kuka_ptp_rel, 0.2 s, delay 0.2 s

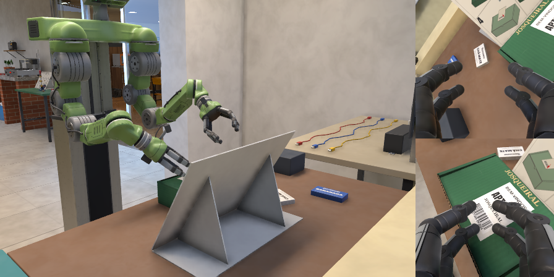R joints 16 -34 82 60 78 -100 59, 550 -145 115, 50 61 -62, 77 -63 0, 20, tips 18 -18 148, 18 18 147, -18 18 147, -18 -15 147. L joints -11 -29 71 84 33 -85 61, 594 64 199, 77 -29 -57, -63 -52 -58, 60, tips 19 38 147, 18 -38 147, -18 -38 147, -18 38 147. Torso joints 635. Base. Camera 1240 -1049 484, -53 81 -23, 84 55 -1

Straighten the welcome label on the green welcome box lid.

R: PTP_REL {A1 0.00, A2 -0.13, A3 0.11, A4 0.21, A5 -0.21, A6 0.06, A7 0.18}
R: GRIP(62.3)
L: PTP_REL {A1 0.00, A2 0.07, A3 -0.03, A4 -0.08, A5 -0.01, A6 0.03, A7 -0.01}
L: GRIP(59.9)
